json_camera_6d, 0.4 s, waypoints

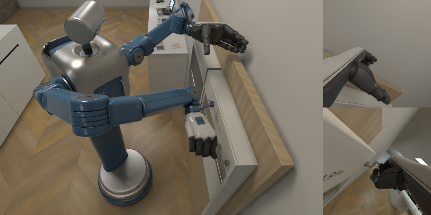R 178 215 780, 3 97 23, 25 21 -95, 0, tips 49 92 145, 29 60 90, 7 56 90, -14 54 83, -31 53 77. L 264 -250 781, 24 81 -53, -97 23 -9, 136, tips 21 15 175, 30 -148 177, 6 -149 178, -18 -150 173, -40 -147 146. Camera 2265, 0 -67 -74
{"right": {"position": [0.178, 0.215, 0.780], "rotation": [0.969, -0.084, 0.234, 0.247, 0.213, -0.945], "gripper": 0.000, "thumb": [0.049, 0.092, 0.145], "index": [0.029, 0.060, 0.090], "middle": [0.007, 0.056, 0.090], "ring": [-0.014, 0.054, 0.083], "little": [-0.031, 0.053, 0.077]}, "left": {"position": [0.264, -0.250, 0.781], "rotation": [-0.051, -0.539, -0.841, -0.969, 0.232, -0.090], "gripper": 0.136, "thumb": [0.021, 0.015, 0.175], "index": [0.030, -0.148, 0.177], "middle": [0.006, -0.149, 0.178], "ring": [-0.018, -0.150, 0.173], "little": [-0.040, -0.147, 0.146]}}

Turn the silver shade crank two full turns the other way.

{"right": {"position": [0.178, 0.258, 0.718], "rotation": [0.968, -0.086, 0.235, 0.248, 0.214, -0.945], "gripper": 0.000, "thumb": [0.048, 0.093, 0.144], "index": [0.029, 0.059, 0.090], "middle": [0.008, 0.058, 0.091], "ring": [-0.014, 0.054, 0.083], "little": [-0.031, 0.054, 0.077]}, "left": {"position": [0.264, -0.248, 0.779], "rotation": [-0.051, -0.538, -0.842, -0.969, 0.232, -0.089], "gripper": 0.136, "thumb": [0.021, 0.015, 0.175], "index": [0.030, -0.148, 0.177], "middle": [0.006, -0.149, 0.178], "ring": [-0.018, -0.150, 0.173], "little": [-0.040, -0.147, 0.146]}}
